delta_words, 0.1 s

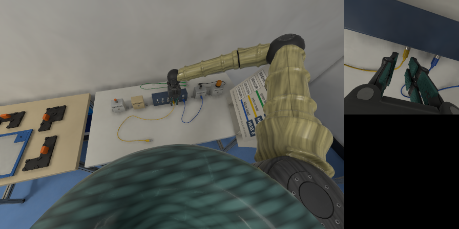R 12 721 584, -1 100 2, 98 1 20, 28. Base. Head -14 57. Camera 800, 0 84 55, 100 0 0

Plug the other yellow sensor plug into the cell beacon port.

R left 15 up 15 near 27 tipaway 3 cw 8 tipleft 3 B500500500
